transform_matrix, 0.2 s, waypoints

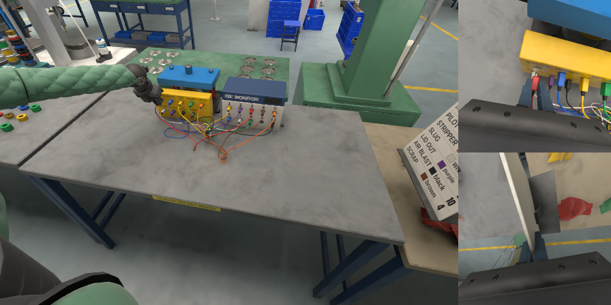R 775 -477 380, -3 20 -98, 13 -97 -20, 4. L 868 645 115, 49 7 -87, 13 -99 0, 12. Base. Head 19 45. Camera 141 27 667, 67 24 -71, 33 -94 0
right matrix: 0.991 0.129 -0.028 0.775 0.132 -0.971 0.201 -0.477 -0.001 -0.203 -0.979 0.380; gripper: 0.004
left matrix: 0.860 0.133 0.493 0.868 0.116 -0.991 0.065 0.645 0.498 0.001 -0.867 0.115; gripper: 0.012
base: 0.000 0.000 0.000
head: 0.340 0.777

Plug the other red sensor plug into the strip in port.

right matrix: 0.991 0.129 -0.030 0.775 0.132 -0.971 0.201 -0.477 -0.004 -0.203 -0.979 0.382; gripper: 0.000
left matrix: 0.860 0.125 0.494 0.882 0.109 -0.992 0.061 0.648 0.498 0.001 -0.867 0.115; gripper: 0.000
